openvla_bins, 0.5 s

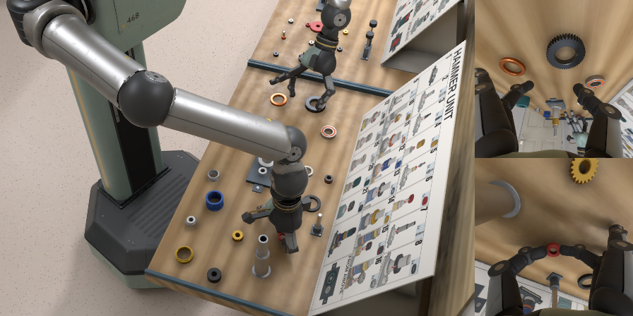R 104 185 1304, 0 62 78, -32 -74 59, 17, tips 0 -19 129, 23 89 140, 0 15 130, -23 90 139. L 189 -164 1531, -27 85 46, 81 45 -37, 65, tips 0 42 145, 23 -100 131, 0 -41 147, -23 -100 131. Camera 1945, 0 -62 -78

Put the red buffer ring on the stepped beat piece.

120 51 130 128 98 92 4 128 128 128 128 123 130 128 128 128 128 124 130 153 120 147 115 132 148 134 128 128 128 128 128 128 128 128 128 128 128 128
